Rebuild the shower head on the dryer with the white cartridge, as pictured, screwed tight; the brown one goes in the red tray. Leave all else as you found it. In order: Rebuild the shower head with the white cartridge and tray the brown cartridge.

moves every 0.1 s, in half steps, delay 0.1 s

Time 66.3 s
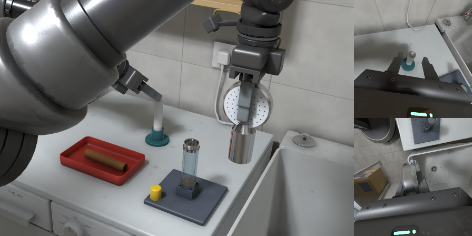C527 R536576407500600500541500591024e527488346 L494611504564564543556500417050e389548487

hold
L500500500
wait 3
L501502501
L505508503
L511516506
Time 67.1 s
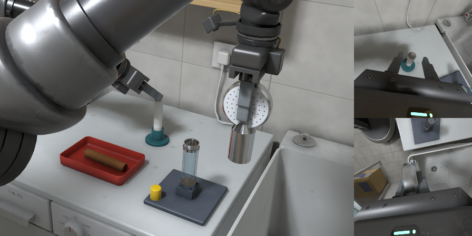C527 R536575407500600500541500591024e527488346 L494611505564564543556500417050e390549486

L515522511
L518524514
L516522512
L512516508
L507510505
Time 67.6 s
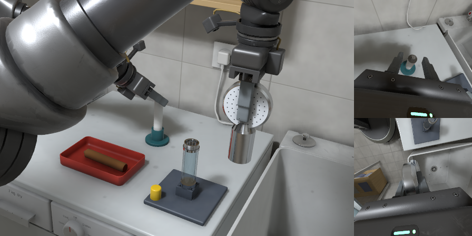C527 R536575407500600500541500591024e527488346 L498616508564564543556500417050e394553484

L503504503
hold
hold
L499500499500500500470
hold
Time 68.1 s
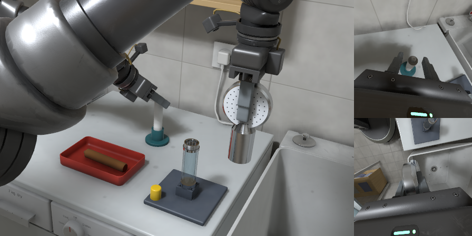C527 R536575407500600500541500591024e527488346 L499618508564564543556500417050e395554483

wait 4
L500500500500500500496
hold
hold
L500494500
L500486500
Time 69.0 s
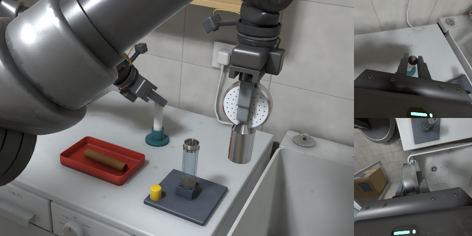C527 R536575407500600500541500591024e527488346 L499618508564564543556500417023e395554483

L500472500
L499464499
L499458499
L500460494
L505464482500506500500
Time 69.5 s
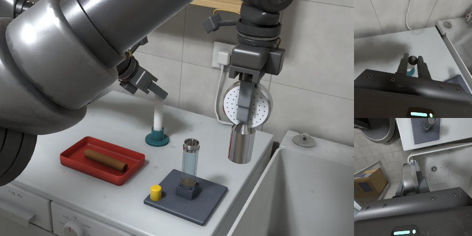C527 R536575407500600500541500591024e527488346 L499611508564564543556500417023e394550484

L511470461500510500500
L519472437500516500500e509472492
L525468416500522500500e515468490
L525458408500526500500e513470491
L525446408500526500500
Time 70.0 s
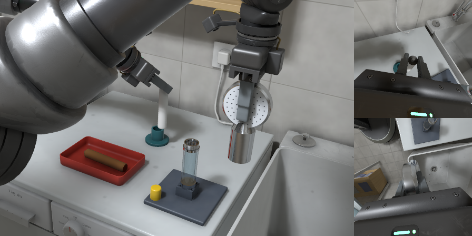C527 R536575407500600500541500591024e527488346 L503603496568564536546500411023e396543483

L525438411499524501500
L526432412499524501500
L525432414500524500500
L525434411500524500500
L525442408500526500500
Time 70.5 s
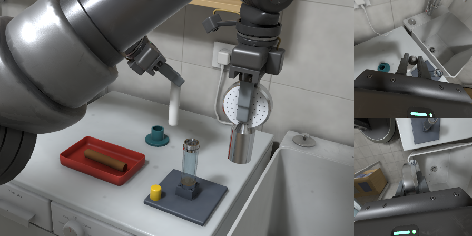C527 R536575407500600500541500591024e527488346 L510587473574564520526500403023e400533479

L527452407500526500500
L527472410499526499500
L525486411499524499500
L520504432500518500500
L514512453500514500500
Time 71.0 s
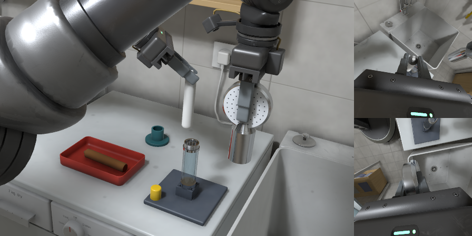C527 R536575407500600500541500591024e527488346 L517577450576564503503500400023e407527472

L506514476
L500510494
L499506501
hold
hold
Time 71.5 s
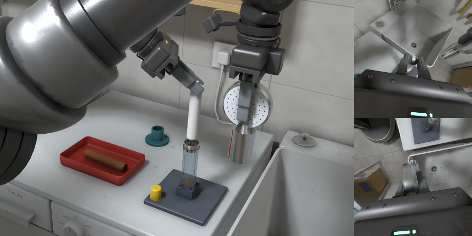C527 R536575407500600500541500591024e527488346 L519580443576564498497500400023e409529470

hold
L500502500
L500504500
L499510499
L499518499
L500530500
